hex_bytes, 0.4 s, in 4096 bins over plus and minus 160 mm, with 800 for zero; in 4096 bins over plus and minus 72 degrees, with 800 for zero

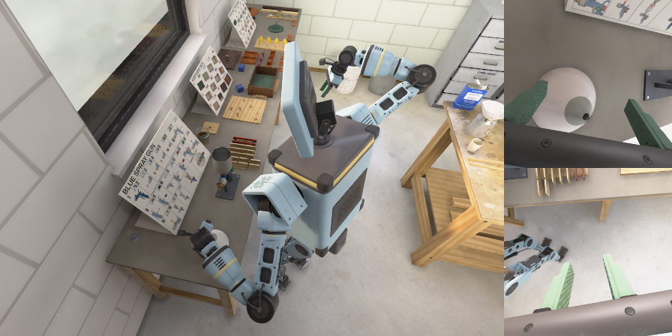R 358 857 1136, -33 94 3, 5 -1 100, 40. L -215 1150 509, -17 86 48, 41 -38 83, 104. Base. Camera 2079, 0 79 61, 100 -1 0

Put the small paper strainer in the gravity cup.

800800800800800800A1F87078898F7EC7EB82E1CD800800800
